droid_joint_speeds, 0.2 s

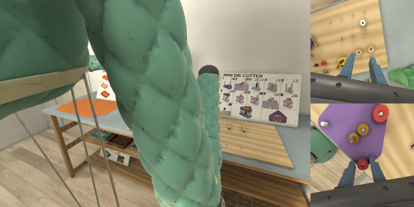R joints 1 13 0 114 14 -113 126, 593 -324 124, 0 1 -100, 87 -50 0, 33. L joints 53 28 -75 99 58 -92 36, 708 14 191, 0 0 -100, 52 86 0, 33. Torso joints 945. Base. Camera -77 -389 458, 84 41 -36, 42 -91 -5

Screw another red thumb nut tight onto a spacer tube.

[0.04, 0.62, -0.47, 0.00, 0.66, 0.18, -1.44, 0.70, 0.00, 0.00, 0.00, 0.00, 0.00, 0.00, 0.00, 0.70, -0.004, 0.000, 0.000, 0.00]
